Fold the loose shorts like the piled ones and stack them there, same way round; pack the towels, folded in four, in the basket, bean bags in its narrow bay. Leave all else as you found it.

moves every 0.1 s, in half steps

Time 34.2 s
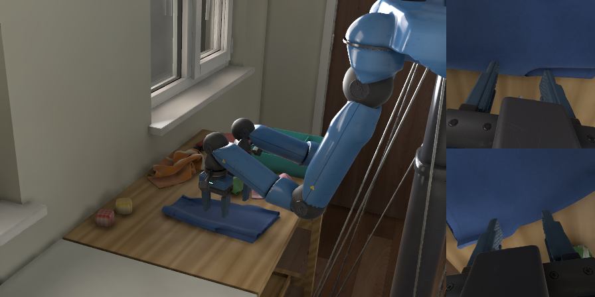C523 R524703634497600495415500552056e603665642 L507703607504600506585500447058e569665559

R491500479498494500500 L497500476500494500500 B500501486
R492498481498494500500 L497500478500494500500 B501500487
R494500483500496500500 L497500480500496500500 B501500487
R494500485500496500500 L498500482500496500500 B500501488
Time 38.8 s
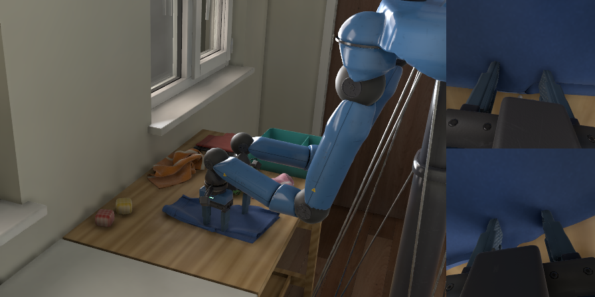C523 R525716634497600494415500552056e606665642 L508716607503600506585501448056e571667558

R500506500500500500500 L500506500
L500506500500500498504
hold
hold
R500508500500500500495 L502506500500500498495
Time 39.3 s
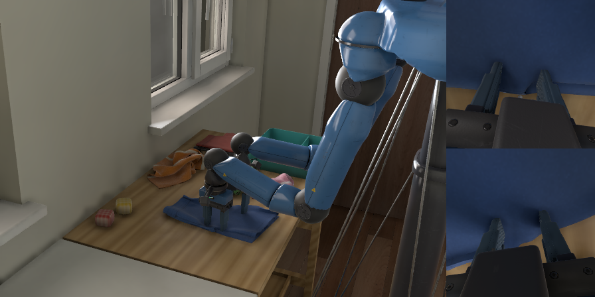C523 R525716634497600494415500552049e606665642 L508716607503600506585501448050e571667558

hold
L500506500
hold
R500508500500500500493 L500506500500500498494
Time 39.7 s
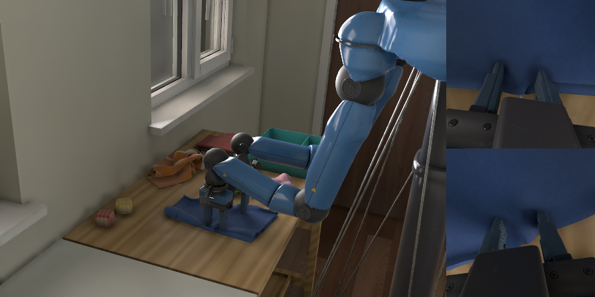C523 R525716634497600494415500552045e606665642 L508716607503600506585501448044e571667558

hold
R500508500500500500495 L502508500500500498494
hold
R500508500500500500493 L502506498500500498494
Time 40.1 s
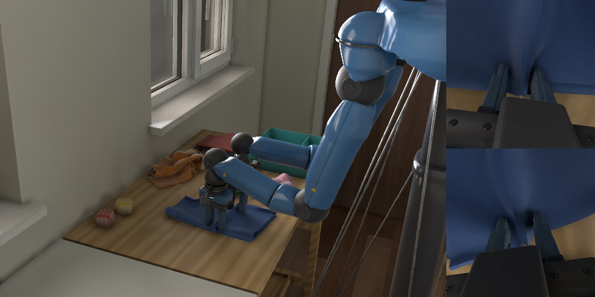C523 R525716634497600494415500553033e606665642 L508716607503600506585501448033e571667558

hold
R500508500500500500494 L500508500498500498494
hold
R500508500500500500494 L502508500500500498494
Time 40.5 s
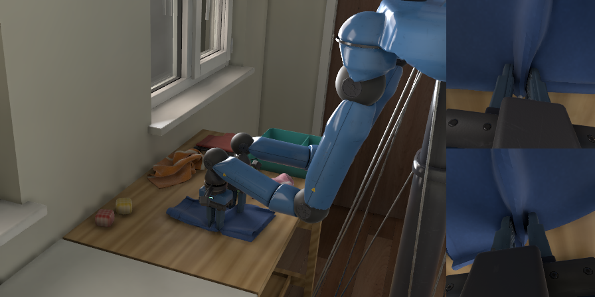C523 R525716634496600494415500553022e606665642 L508716607503600506585500447022e571667558

L502506498
R500510500500500500493 L502506498500500498493
hold
R500508502500500500495 L500508500500500500495
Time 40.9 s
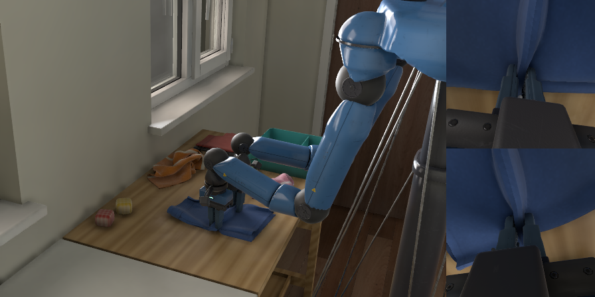C523 R525716634496600495415500553013e606665642 L508716607503600506585500447012e571667558

hold
R500510502500500500495 L500506500
R500510502500500500495
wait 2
R502508502 L498506500
hold
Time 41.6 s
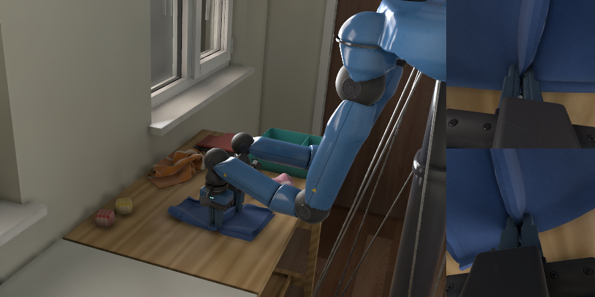C523 R525716634496600494415499553008e606665642 L508716607503600506585501448008e571667558

R500510500
hold
hold
R500508502
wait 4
R500510502 L500504500
hold
L498506500
R500508502
hold
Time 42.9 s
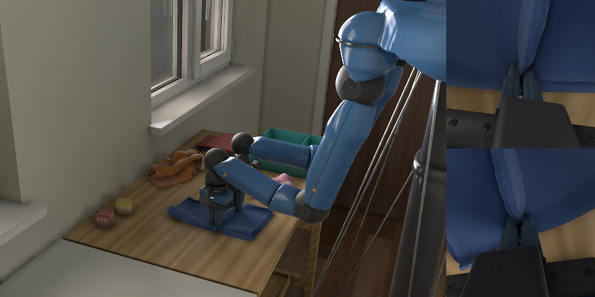C523 R524716634496600494415499553008e606665642 L508716607503600506585501448008e571667558

hold
L500508500
hold
L498506500
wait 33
R500496502500500502500 L500494500500500502500
